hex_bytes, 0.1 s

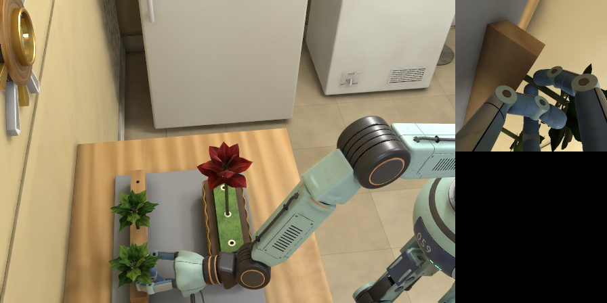R -181 1064 605, -97 26 2, -26 -97 1, 19, tips 0 28 103, 10 6 142, -10 6 142. Base. Camera 1134, 1 74 68, 100 -1 0

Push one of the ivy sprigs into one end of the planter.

8008007FB800800800FC5800800800800800800800800800800800800
